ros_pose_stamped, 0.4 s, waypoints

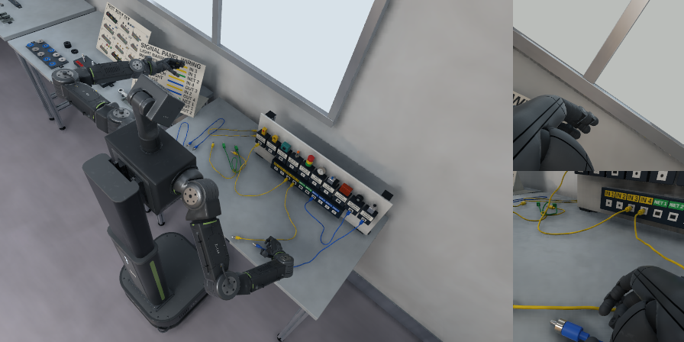R 269 -397 23, -17 56 -81, 95 32 2, 14, tips 14 21 90, 14 58 91, 5 37 63, -8 34 55, -18 33 50. L 507 402 386, 55 -79 -26, -82 -57 0, 81, tips 13 10 103, 18 -89 104, 3 -90 105, -11 -90 102, -24 -88 86. Base. Camera -327 -655 1390, 52 32 -79, 66 -74 13
right_pose: {position: {x: 0.2689, y: -0.3967, z: 0.0230}, orientation: {x: -0.553, y: -0.774, z: -0.187, w: 0.245}}
right_gripper: {position: 0.0142}
right_thumb: {thumb_x: 0.0140, thumb_y: 0.0208, thumb_z: 0.0903}
right_index: {index_x: 0.0141, index_y: 0.0582, index_z: 0.0913}
right_middle: {middle_x: 0.0054, middle_y: 0.0369, middle_z: 0.0627}
right_ring: {ring_x: -0.0083, ring_y: 0.0337, ring_z: 0.0553}
right_little: {little_x: -0.0182, little_y: 0.0333, little_z: 0.0498}
left_pose: {position: {x: 0.5069, y: 0.4016, z: 0.3857}, orientation: {x: 0.704, y: -0.367, z: 0.539, w: 0.282}}
left_gripper: {position: 0.0806}
left_thumb: {thumb_x: 0.0126, thumb_y: 0.0104, thumb_z: 0.1033}
left_index: {index_x: 0.0177, index_y: -0.0891, index_z: 0.1042}
left_middle: {middle_x: 0.0033, middle_y: -0.0896, middle_z: 0.1052}
left_ring: {ring_x: -0.0105, ring_y: -0.0901, ring_z: 0.1021}
left_little: {little_x: -0.0237, little_y: -0.0879, little_z: 0.0857}
base: {forward: 0.0000, left: 0.0000, turn_left: 0.000}

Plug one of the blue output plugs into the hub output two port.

right_pose: {position: {x: 0.2615, y: -0.3673, z: 0.0010}, orientation: {x: -0.541, y: -0.783, z: -0.195, w: 0.237}}
right_gripper: {position: 0.0147}
right_thumb: {thumb_x: 0.0146, thumb_y: 0.0198, thumb_z: 0.0905}
right_index: {index_x: 0.0134, index_y: 0.0586, index_z: 0.0911}
right_middle: {middle_x: 0.0054, middle_y: 0.0369, middle_z: 0.0626}
right_ring: {ring_x: -0.0083, ring_y: 0.0336, ring_z: 0.0553}
right_little: {little_x: -0.0178, little_y: 0.0333, little_z: 0.0494}
left_pose: {position: {x: 0.5064, y: 0.4023, z: 0.3858}, orientation: {x: 0.703, y: -0.367, z: 0.540, w: 0.282}}
